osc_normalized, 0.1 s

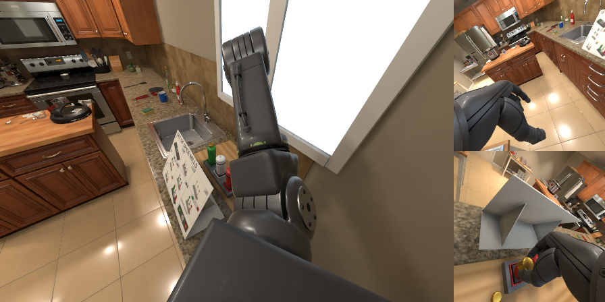R 211 -472 1104, 0 0 -100, 98 20 0, 11, tips 13 23 104, 13 54 105, 5 38 53, -8 35 47, -19 36 43. L 426 347 1253, -9 -24 -97, -94 34 0, 37, tips 12 -5 104, 13 -73 106, 5 -37 62, -9 -34 55, -18 -33 50. Base. Head -65 42. Camera 87 -75 1621, 32 -68 -66, -91 -42 0

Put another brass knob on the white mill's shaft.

[0.082, -0.053, 0.022, -0.002, -0.002, 0.108, 1.00, 0.000, 0.000, 0.000, 0.000, 0.000, 0.000, 0.000, 0.000, 0.000, 0.000, 0.000, 0.000, 0.000, 0.000, 0.000, 0.000, 0.002, -0.001, 0.000, 0.000, 0.000, 0.09, 0.000, 0.000, 0.000, 0.000, 0.000, 0.000, 0.000, 0.000, 0.000, 0.000, 0.000, 0.000, 0.000, 0.000, 0.000, 0.000, 0.000, 0.000, 0.000, 0.000]
